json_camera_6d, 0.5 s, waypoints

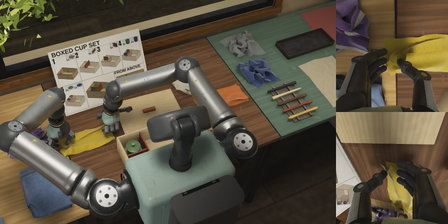R -267 57 1881, -22 45 87, 39 85 -35, 20, tips 0 -20 145, 23 18 147, 0 18 147, -23 18 146. L -449 132 1805, -7 62 78, 95 -20 25, 22, tips 0 21 145, 23 -19 146, 0 -19 146, -23 -19 147. Base. Camera 1554, 5 -62 -78
{"right": {"position": [-0.267, 0.057, 1.881], "rotation": [0.895, -0.260, 0.362, 0.389, 0.854, -0.347], "gripper": 0.020, "thumb": [0.000, -0.020, 0.145], "index": [0.023, 0.018, 0.147], "middle": [0.000, 0.018, 0.147], "ring": [-0.023, 0.018, 0.146]}, "left": {"position": [-0.449, 0.132, 1.805], "rotation": [-0.312, -0.758, 0.573, 0.947, -0.202, 0.250], "gripper": 0.022, "thumb": [0.000, 0.021, 0.145], "index": [0.023, -0.019, 0.146], "middle": [0.000, -0.019, 0.146], "ring": [-0.023, -0.019, 0.147]}, "base": [0.000, 0.000, 0.000]}

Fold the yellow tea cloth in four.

{"right": {"position": [-0.249, 0.026, 1.846], "rotation": [0.895, -0.259, 0.364, 0.389, 0.851, -0.352], "gripper": 0.020, "thumb": [0.000, -0.020, 0.145], "index": [0.023, 0.018, 0.147], "middle": [0.000, 0.019, 0.146], "ring": [-0.023, 0.018, 0.146]}, "left": {"position": [-0.443, 0.104, 1.774], "rotation": [-0.325, -0.754, 0.571, 0.943, -0.210, 0.259], "gripper": 0.022, "thumb": [0.000, 0.021, 0.145], "index": [0.023, -0.019, 0.146], "middle": [0.000, -0.019, 0.146], "ring": [-0.023, -0.019, 0.146]}, "base": [0.000, 0.000, 0.000]}
